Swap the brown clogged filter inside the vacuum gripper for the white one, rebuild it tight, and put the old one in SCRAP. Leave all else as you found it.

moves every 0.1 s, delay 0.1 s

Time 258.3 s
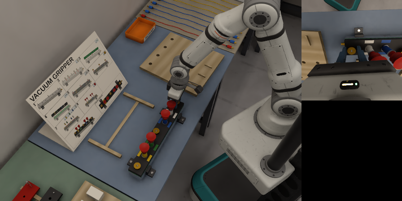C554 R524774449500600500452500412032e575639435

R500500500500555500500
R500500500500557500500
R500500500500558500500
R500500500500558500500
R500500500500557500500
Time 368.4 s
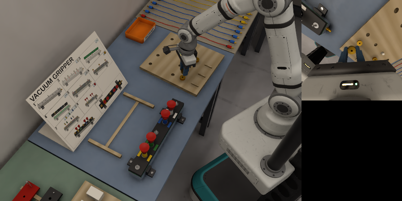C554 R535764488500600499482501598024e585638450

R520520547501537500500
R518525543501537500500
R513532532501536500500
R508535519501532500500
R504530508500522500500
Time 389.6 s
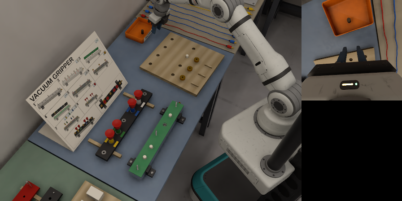C554 R507771558488599510565500576030e568673487

R545498464497493496500
R545499464496493495500
R545499464496493495500
R544500464497493495500
R542502466497493495500
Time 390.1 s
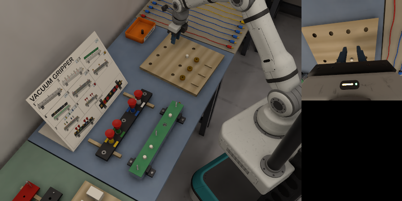C554 R531770539494600504554500584030e579655478

R538506470497493495500
R526511480497495496500
R513513490498497497500
R504509497
hold
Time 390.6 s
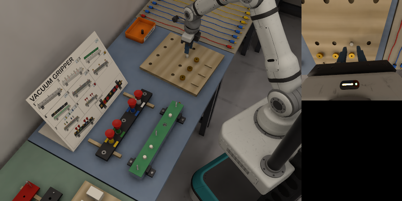C554 R542775530500600500548500588030e582652476

hold
hold
R499505501
R498511501
R499516501
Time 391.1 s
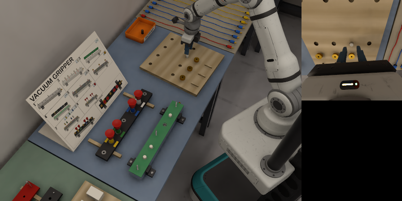C554 R542777530500600500548500588030e581653477

R499518500
R500517500
R500513499
R500507500
hold
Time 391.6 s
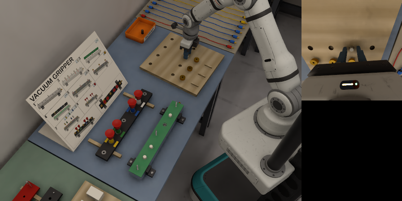C554 R542785530500600500548500588030e579657480

hold
R500499500500500500470
hold
hold
hold
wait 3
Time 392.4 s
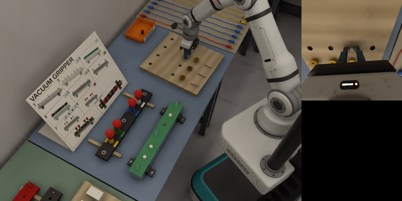C554 R542785530500600500548500588014e579657480

hold
hold
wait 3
R500494500
R500487500
R500479499
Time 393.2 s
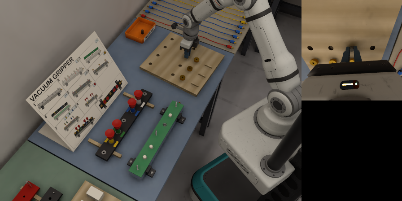C554 R542783530500600500548500588012e580656479

R499474495
R495470483
R491469469
R488477456
R485486449
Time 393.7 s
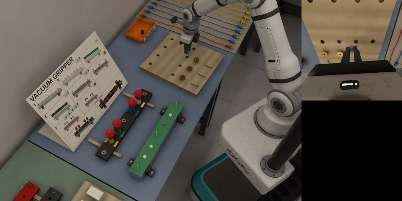C554 R539769521500600501548500588012e583646467

R484492446
R484492446
R484492446
R484492446
R484493446
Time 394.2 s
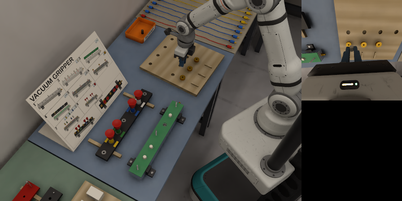C554 R531764492500600501548499588012e582639451

R484493445
R484493445
R484493446
R484495446
R484497446
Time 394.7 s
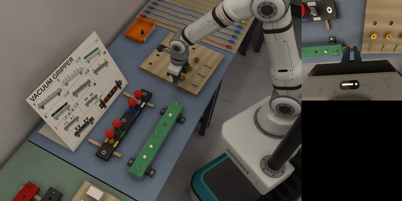C554 R523761464500600501548499588012e582636437

R483499445
R483500445
R483503445
R484508448
R488521459
